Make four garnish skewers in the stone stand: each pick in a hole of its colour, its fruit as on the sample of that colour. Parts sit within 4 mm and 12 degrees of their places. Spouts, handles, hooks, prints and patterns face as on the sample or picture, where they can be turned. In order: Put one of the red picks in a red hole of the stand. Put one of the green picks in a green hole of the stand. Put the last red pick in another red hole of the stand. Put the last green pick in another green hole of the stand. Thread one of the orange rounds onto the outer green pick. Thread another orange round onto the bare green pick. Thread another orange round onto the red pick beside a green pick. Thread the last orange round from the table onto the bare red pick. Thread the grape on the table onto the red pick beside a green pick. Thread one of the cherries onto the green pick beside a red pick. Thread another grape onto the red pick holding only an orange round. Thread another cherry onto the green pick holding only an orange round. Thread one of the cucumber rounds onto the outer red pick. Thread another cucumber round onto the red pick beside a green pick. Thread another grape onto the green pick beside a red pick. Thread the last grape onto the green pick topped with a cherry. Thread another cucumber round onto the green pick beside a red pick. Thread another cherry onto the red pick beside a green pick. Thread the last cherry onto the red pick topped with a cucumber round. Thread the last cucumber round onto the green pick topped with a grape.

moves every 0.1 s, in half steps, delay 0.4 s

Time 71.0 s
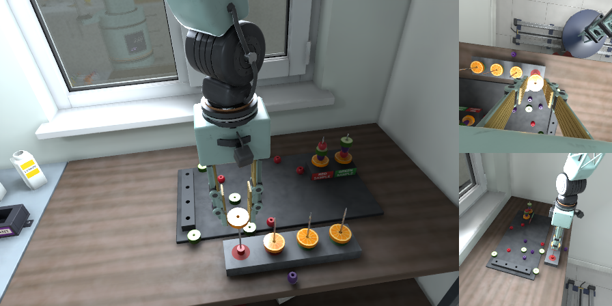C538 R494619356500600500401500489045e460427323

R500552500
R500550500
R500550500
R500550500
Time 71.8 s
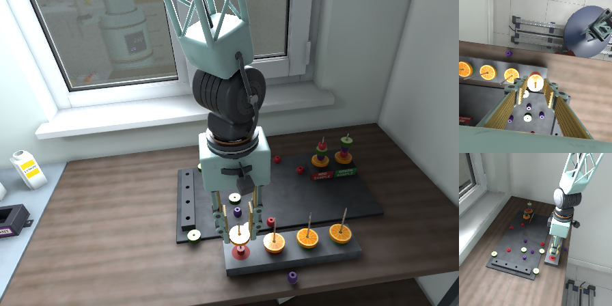C538 R494635356500600500401500489045e469438331

R498510500
hold
R500506500
hold
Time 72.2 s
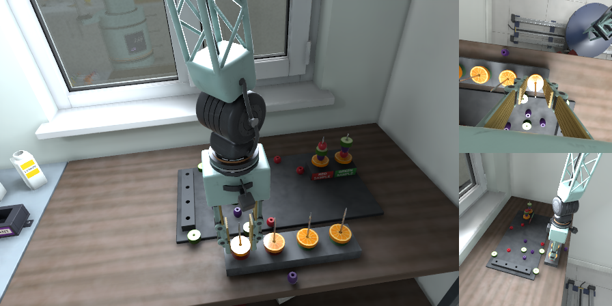C538 R495644356500600500401500489045e474445336

R500506500500500500515
hold
hold
hold
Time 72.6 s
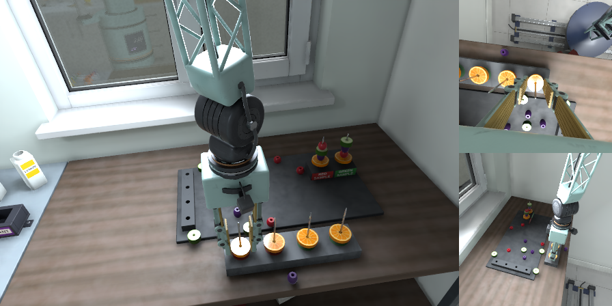C538 R494645356500600500401500489045e474446336

hold
hold
R500496500
R500482500
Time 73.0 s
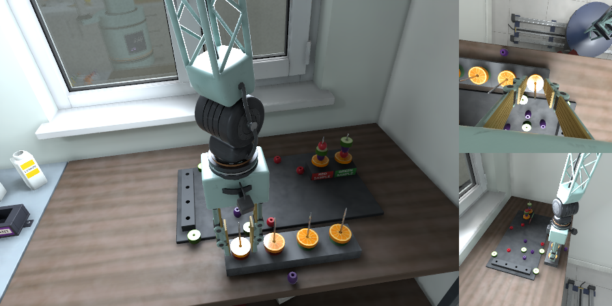C538 R494646355500600500401500489056e474446337

R500462500
R500434500
R500412500
R500400500
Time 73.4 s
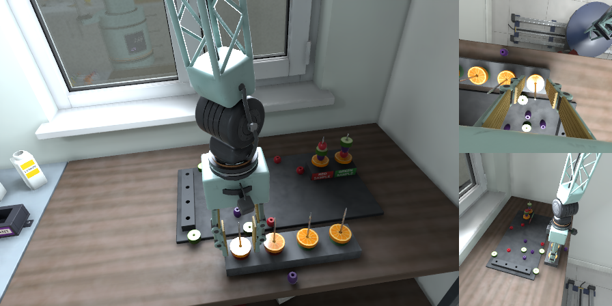C538 R494646356500600500401500489060e474446337

R502404500498500502475
R511422494
R526446486
R547498475
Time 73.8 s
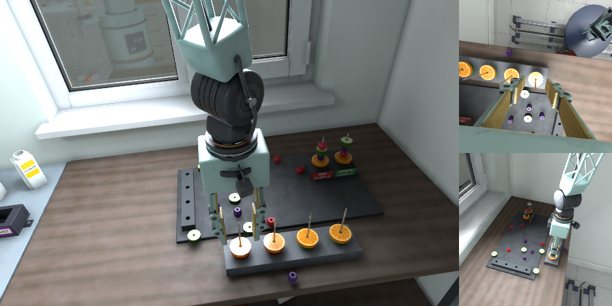C538 R494629356501600501401501489060e464431327

R562542467
R572566466500500500500
R572564464
R571562462
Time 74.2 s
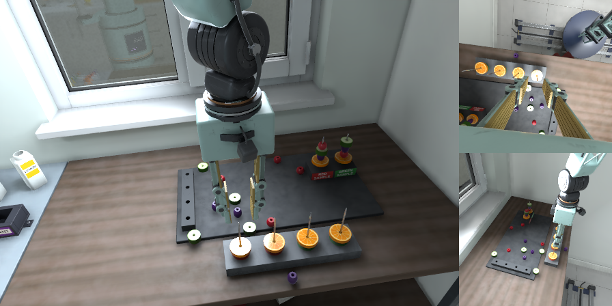C538 R498615354500600500401500489035e461425318

R568564464
R551570473
R530574484
R513560494
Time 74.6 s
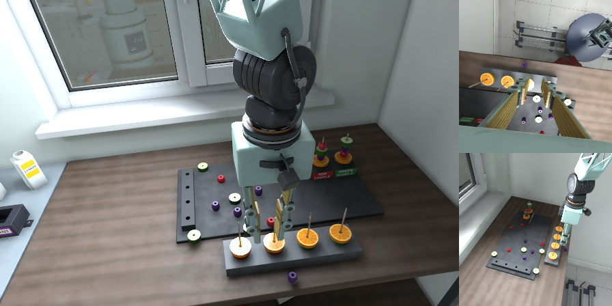C538 R513628346499600500401499488035e478436317

R504538497
R498516498
R498506500
hold
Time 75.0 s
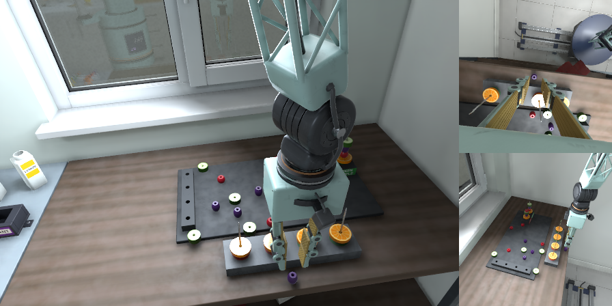C538 R523643341498600500401498489035e490448319

hold
R500514500
R500528500
R502538500
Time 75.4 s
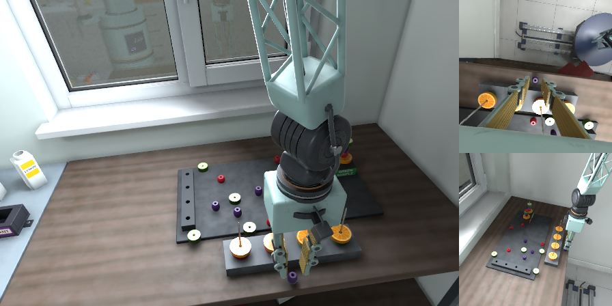C538 R523646341500600500401500489035e491449320

R500536500
R500528500
R500518500
hold
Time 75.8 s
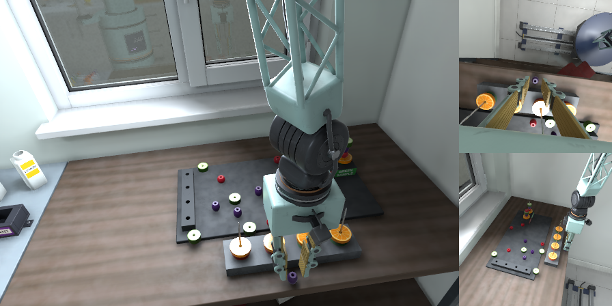C538 R523649341500600500401500489035e493452321

R500502500
hold
R500500500500500500481
hold
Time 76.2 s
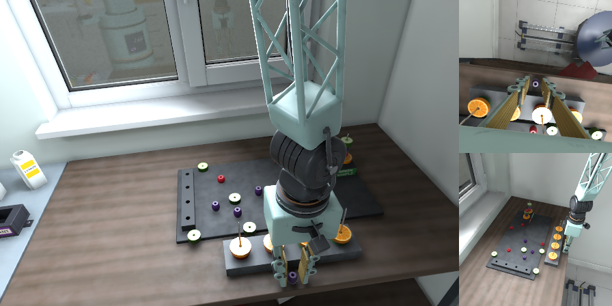C538 R523655341500600500401500489035e496457323

hold
hold
hold
hold
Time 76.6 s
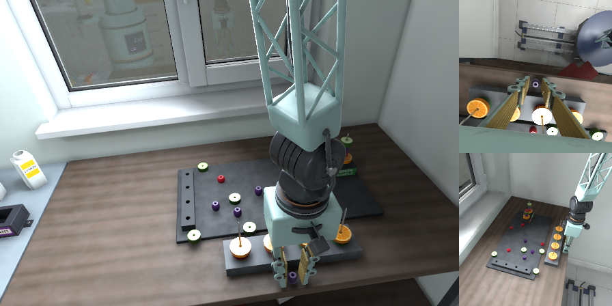C538 R523655341500600500401500489035e496457323

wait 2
R500484500
R500464500
R498434500
R500410500
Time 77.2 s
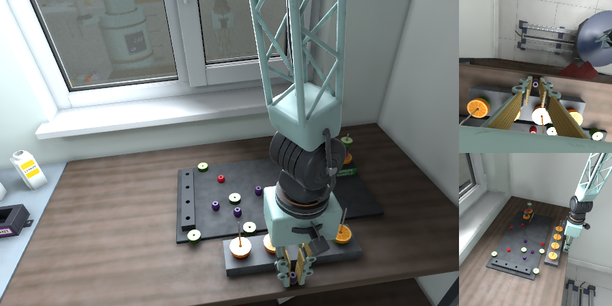C538 R523655341500600500401500489020e496457323

R500394500
R498392502
R490396518
R481408537
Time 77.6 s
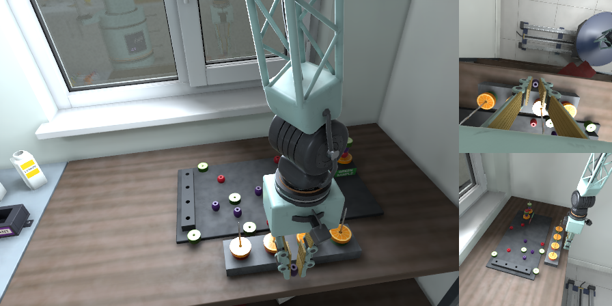C538 R523642341501600501401501489020e489446319

R469440563
R463474578
R469502565
R481514539
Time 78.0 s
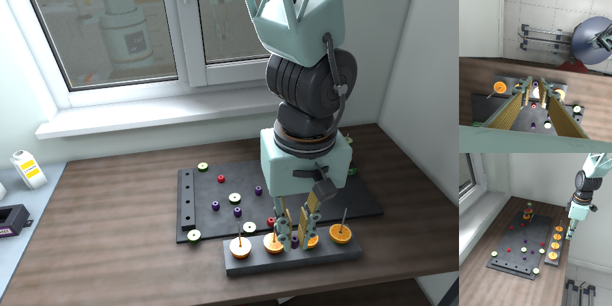C538 R522622343501600501401501489020e478434313

R492510517
R497504505
hold
hold
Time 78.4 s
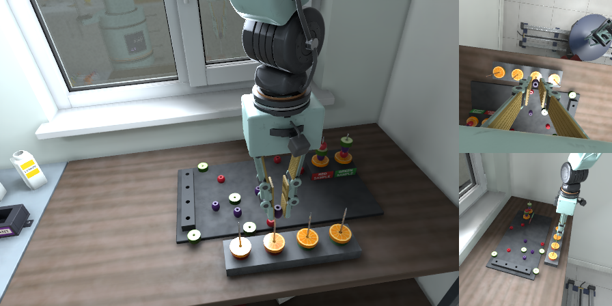C538 R515617357501600499401500489020e468431320

R500510500
R502518500
R502524502
R500528500
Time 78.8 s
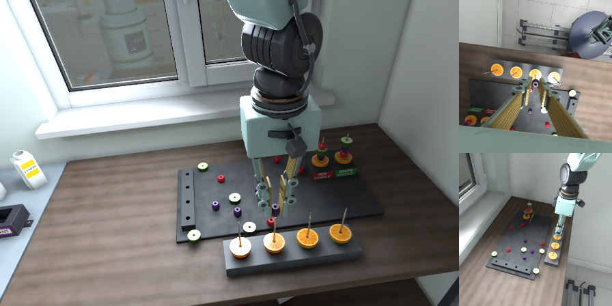C538 R514618358500600500401500489020e469431320

R498540500
R500550500
R500556500
R500558500
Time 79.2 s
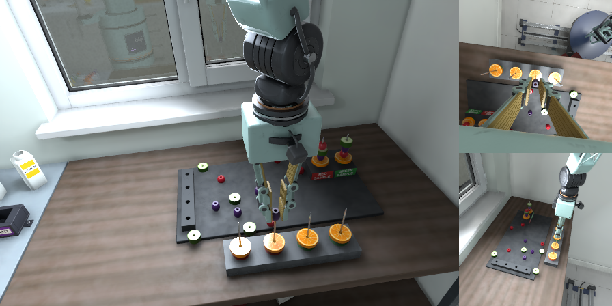C538 R514623358500600500401500489020e472434322

R500556500
R500552500
R500540500
R500526500
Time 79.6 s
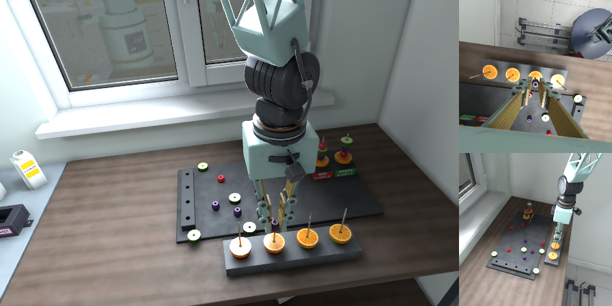C538 R514632358500600500401500489020e476439326

R500512500
R500506500
hold
hold
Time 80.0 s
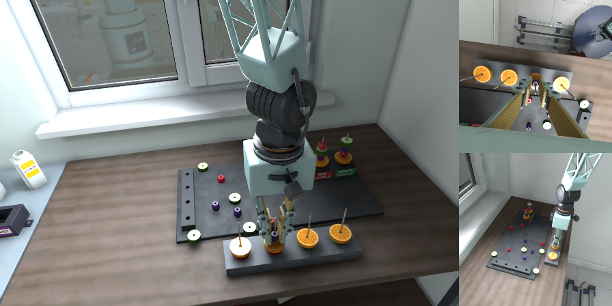C538 R514642358500600500401500489020e481447330

R500504498500500500513
hold
hold
hold
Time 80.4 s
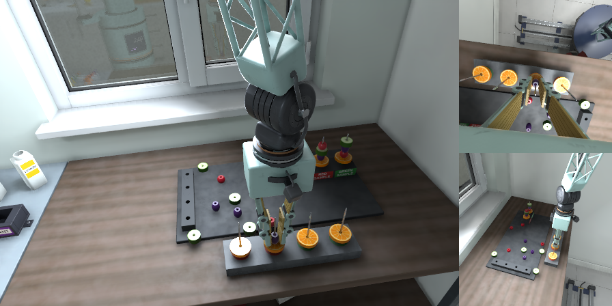C538 R514642358500600500401500489020e481447331

R498492500
R500478502
R499462510
R500450528
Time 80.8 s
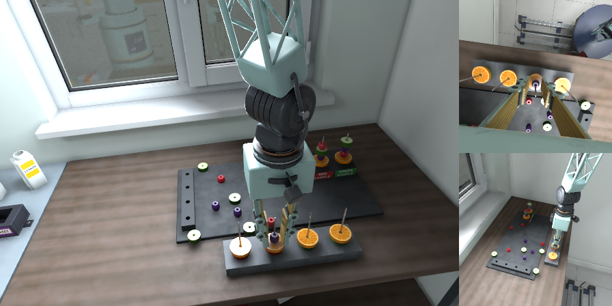C538 R514643358500600500401500489033e482448331

R501464552500496500500
R504500572498492500500
R503532578498490500504
R502548568500490500500
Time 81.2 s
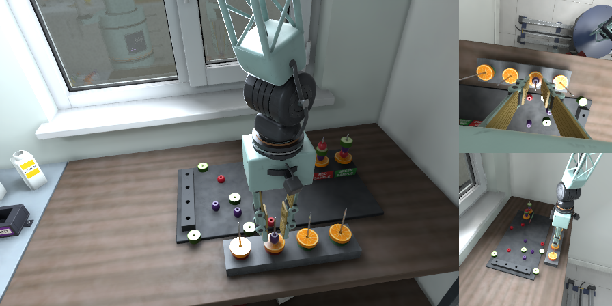C538 R514635361500600501401500489033e477443329

R501546546502492500500
R501538522
R499524508504498499500
hold
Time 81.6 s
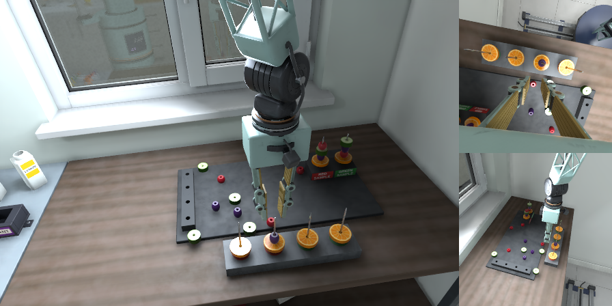C538 R515639376500600498402500482035e476450339

hold
hold
R500512500
R500526500
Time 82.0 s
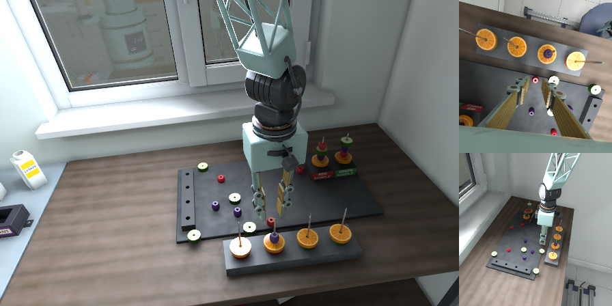C538 R515645379500600499402499480037e478454343

R502534500
R500532500
R500524500
R500516500
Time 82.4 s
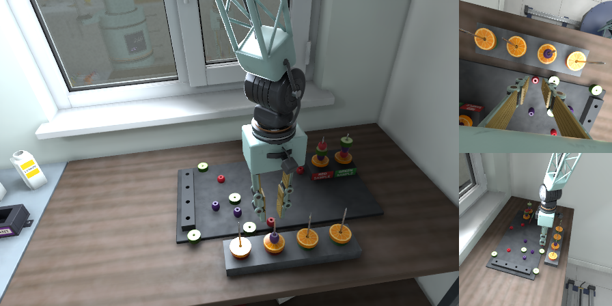C538 R515647379500600500402500480037e479456343

hold
hold
hold
R500500500500500500482
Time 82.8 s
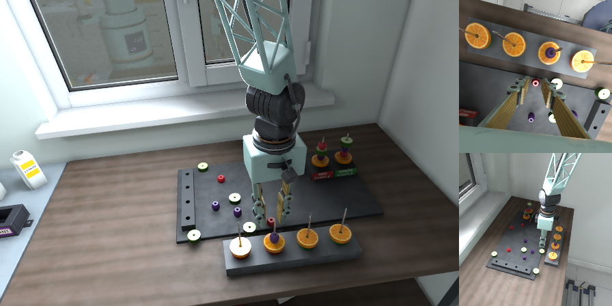C538 R515652379500600500402500480037e481460345

hold
hold
hold
hold
hold
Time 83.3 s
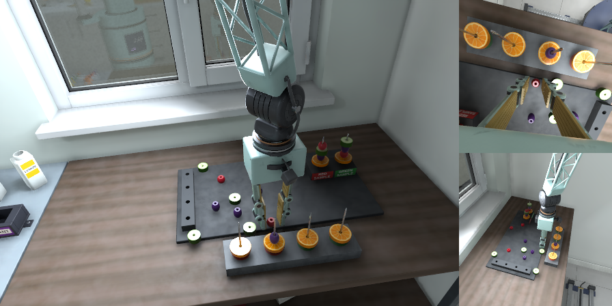C538 R515653379500600500402500480037e481460345

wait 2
R500486500
R500466500
R502436498500502500500
R505414493
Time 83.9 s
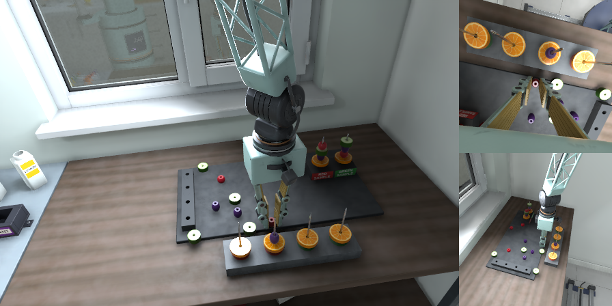C538 R515653379500600500402500480022e481460345

R516402484500504500500
R530404471500506500500
R546416457498508502500
R559428445498508502500
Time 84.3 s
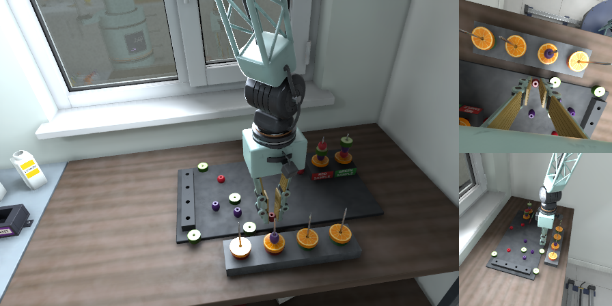C538 R515643379500600500402500481022e476451340

R564446440498506502500
R560460441498506500500
R545488459
R523510479
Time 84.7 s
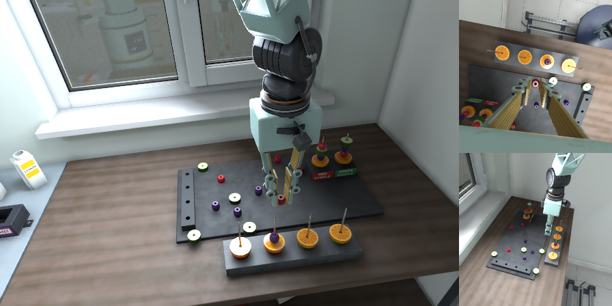C538 R523623371500600501401501485022e474438327

R509516493
hold
hold
hold
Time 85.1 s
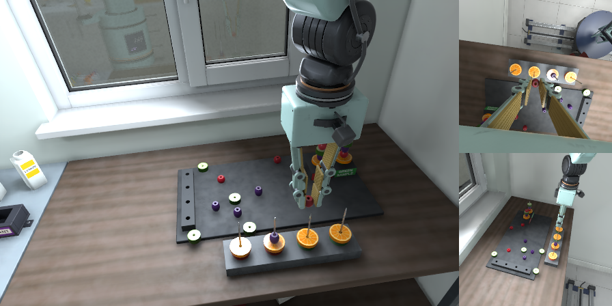C538 R533616361500600501401500488022e477436319

R500510498
R500520498
R502528500
R502530500
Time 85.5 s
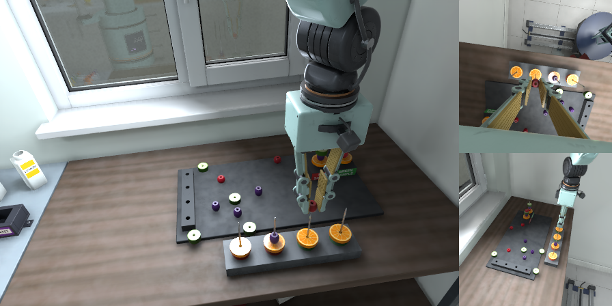C538 R534618360500600500401500488022e479438319

R500540500
R498550500
R500556500
R500556500
